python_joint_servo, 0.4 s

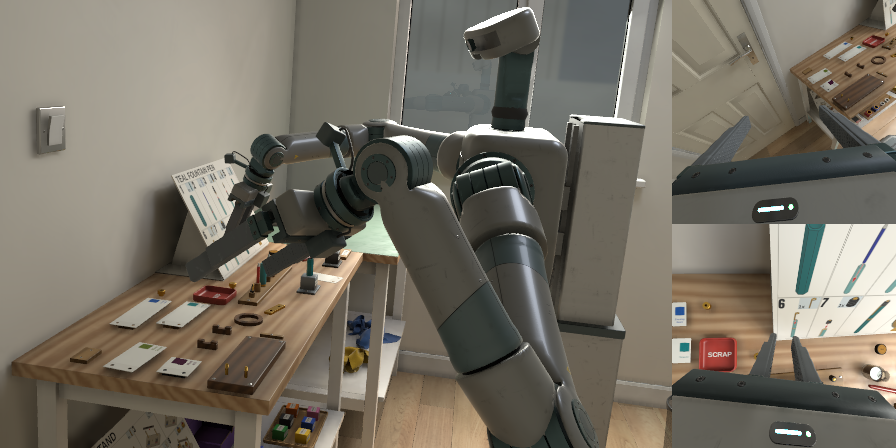R joints 92 52 -97 102 -112 76 65, 700 -351 894, 38 -12 -92, -19 -98 4, 28. L joints -22 57 74 132 -83 91 -11, 391 521 1088, 76 -26 -59, -43 -89 -15, 128. Torso joints 643. Base. Camera 113 1365 1349, 18 -96 -22, -98 -19 7
right.servo_j([1.602, 0.910, -1.687, 1.787, -1.963, 1.325, 1.129])
right.gripper.move(0.028)
left.servo_j([-0.386, 1.001, 1.299, 2.308, -1.446, 1.592, -0.200])
left.gripper.move(0.128)
torso.move(0.643)
base.move(0.000, 0.000, 0.000)

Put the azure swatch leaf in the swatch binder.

right.servo_j([1.583, 0.761, -1.659, 1.670, -1.819, 1.162, 0.603])
left.servo_j([-0.384, 1.009, 1.304, 2.306, -1.441, 1.595, -0.194])
torso.move(0.639)
